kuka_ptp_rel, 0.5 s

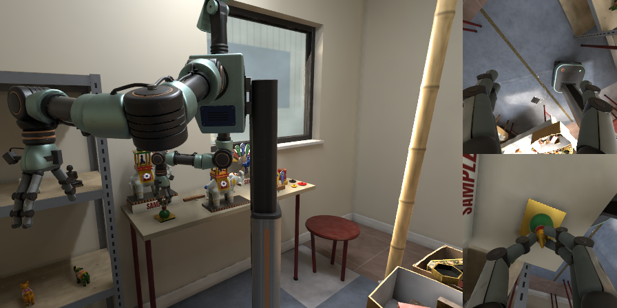R joints -5 2 100 2 -96 -156, 392 -245 85, 0 0 -100, -91 40 0, 9, tips 0 -13 145, 12 13 146, -12 14 146. L joints 1 72 113 -107 97 -68, 406 449 338, 1 -1 -100, 0 -100 1, 126, tips 0 75 145, 12 -74 147, -12 -74 147. Torso joints 887. Base. Camera -54 976 550, 7 -98 -17, -100 -7 -2

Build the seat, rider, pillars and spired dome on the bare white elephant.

R: PTP_REL {A1 -0.20, A2 0.15, A3 -0.37, A4 0.01, A5 0.49, A6 42.89}
R: GRIP(0.0)
R: SET_thumb({thumb_x 0.0, thumb_y 7.6, thumb_z -4.4})
R: SET_index({index_x 0.0, index_y -6.7, index_z -2.7})
R: SET_middle({middle_x 0.0, middle_y -6.6, middle_z -2.6})
L: PTP_REL {A1 0.35, A2 -0.52, A3 -0.07, A4 -0.36, A5 0.53, A6 -0.11}
